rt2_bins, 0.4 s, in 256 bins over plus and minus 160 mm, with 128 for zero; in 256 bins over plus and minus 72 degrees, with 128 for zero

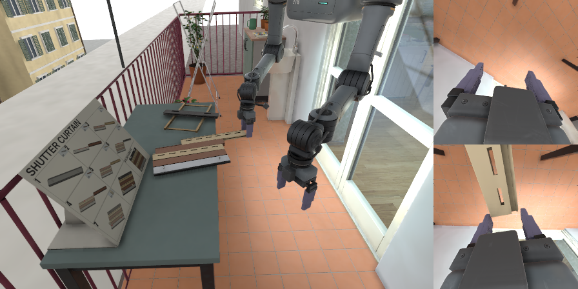R 295 -93 15, 0 0 -100, -28 -96 0, 63. L 479 401 90, 0 0 -100, 0 -100 0, 94. Base. Camera 947 777 639, -41 -74 -54, -87 50 -3

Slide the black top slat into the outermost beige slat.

0 120 139 128 128 128 115 84 128 128 128 128 128 128 0 128 128 128
